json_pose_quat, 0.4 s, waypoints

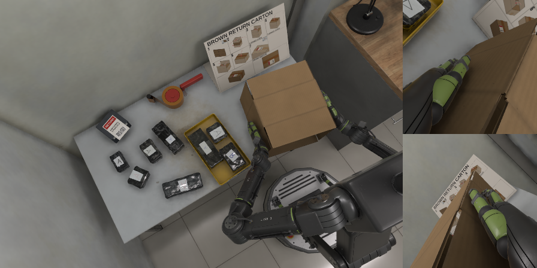R 404 -49 175, 46 89 0, 89 -46 2, 31, tips 56 104 74, 29 145 92, 5 156 99, -17 145 97, -40 121 88. L 442 137 108, 30 -91 -29, -72 -41 56, 29, tips 55 -104 74, 26 -144 97, 4 -153 103, -18 -145 97, -40 -122 86. Base. Camera 153 531 1482, 28 -7 -96, -44 -89 -6
{"right": {"position": [0.404, -0.049, 0.175], "rotation": [0.362, -0.602, -0.373, -0.606], "gripper": 0.031, "thumb": [0.056, 0.104, 0.074], "index": [0.029, 0.145, 0.092], "middle": [0.005, 0.156, 0.099], "ring": [-0.017, 0.145, 0.097], "little": [-0.040, 0.121, 0.088]}, "left": {"position": [0.442, 0.137, 0.108], "rotation": [0.482, 0.763, -0.247, 0.354], "gripper": 0.029, "thumb": [0.055, -0.104, 0.074], "index": [0.026, -0.144, 0.097], "middle": [0.004, -0.153, 0.103], "ring": [-0.018, -0.145, 0.097], "little": [-0.040, -0.122, 0.086]}, "base": [0.000, 0.000, 0.000]}

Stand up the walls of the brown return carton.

{"right": {"position": [0.404, -0.049, 0.166], "rotation": [0.365, -0.602, -0.374, -0.605], "gripper": 0.030, "thumb": [0.057, 0.104, 0.074], "index": [0.027, 0.146, 0.092], "middle": [0.004, 0.153, 0.103], "ring": [-0.017, 0.144, 0.097], "little": [-0.040, 0.123, 0.085]}, "left": {"position": [0.416, 0.140, 0.128], "rotation": [0.458, 0.672, -0.331, 0.479], "thumb": [0.056, -0.104, 0.074], "middle": [0.004, -0.153, 0.102], "ring": [-0.018, -0.144, 0.097], "little": [-0.040, -0.123, 0.083]}}
